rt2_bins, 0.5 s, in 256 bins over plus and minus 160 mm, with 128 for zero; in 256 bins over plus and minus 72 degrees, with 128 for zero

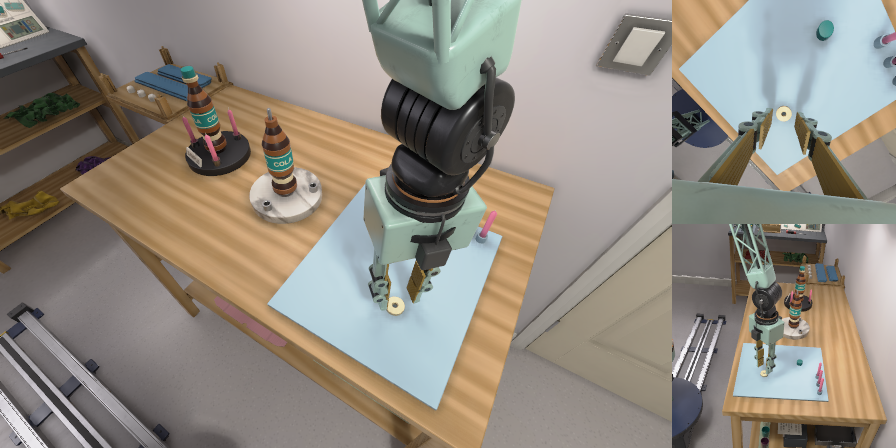R 639 -230 67, 0 1 -100, 71 -71 0, 46. Camera 365 -294 567, 53 36 -76, 53 -85 -3

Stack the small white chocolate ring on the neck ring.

0 129 128 107 128 128 128 189
